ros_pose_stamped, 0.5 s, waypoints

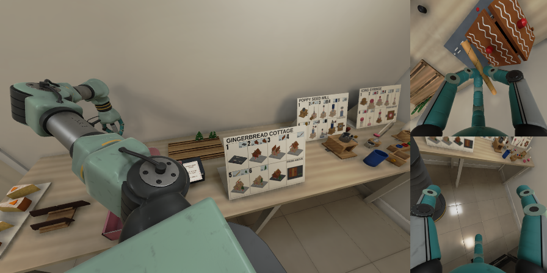R 233 -398 1253, 59 48 -65, 63 -78 0, 142, tips 0 -82 147, 71 41 147, -71 41 147. L -83 791 987, 0 -1 -100, -92 39 0, 6, tips 0 18 146, 5 -3 146, -6 -5 146. Base. Head 62 40. Camera 59 76 1447, 36 68 -64, 88 -47 0
right_pose: {position: {x: 0.2333, y: -0.3980, z: 1.2532}, orientation: {x: -0.856, y: -0.305, z: -0.394, w: 0.139}}
right_gripper: {position: 0.1421}
right_thumb: {thumb_x: 0.0000, thumb_y: -0.0818, thumb_z: 0.1467}
right_index: {index_x: 0.0707, index_y: 0.0408, index_z: 0.1467}
right_middle: {middle_x: -0.0707, middle_y: 0.0408, middle_z: 0.1467}
left_pose: {position: {x: -0.0832, y: 0.7911, z: 0.9871}, orientation: {x: 0.554, y: -0.833, z: 0.002, w: 0.002}}
left_gripper: {position: 0.0056}
left_thumb: {thumb_x: 0.0000, thumb_y: 0.0183, thumb_z: 0.1464}
left_index: {index_x: 0.0055, index_y: -0.0032, index_z: 0.1458}
left_middle: {middle_x: -0.0063, middle_y: -0.0046, middle_z: 0.1463}
base: {forward: 0.0000, left: 0.0000, turn_left: 0.000}
head: {pan: 1.083, tilt: 0.700}

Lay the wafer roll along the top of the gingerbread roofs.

right_pose: {position: {x: 0.2325, y: -0.3981, z: 1.2534}, orientation: {x: -0.856, y: -0.305, z: -0.393, w: 0.140}}
left_pose: {position: {x: -0.1581, y: 0.8021, z: 0.9740}, orientation: {x: 0.644, y: -0.765, z: 0.004, w: 0.000}}
left_gripper: {position: 0.0001}
left_thumb: {thumb_x: 0.0000, thumb_y: 0.0119, thumb_z: 0.1442}
left_index: {index_x: -0.0018, index_y: 0.0008, index_z: 0.1414}
left_middle: {middle_x: 0.0016, middle_y: 0.0003, middle_z: 0.1413}
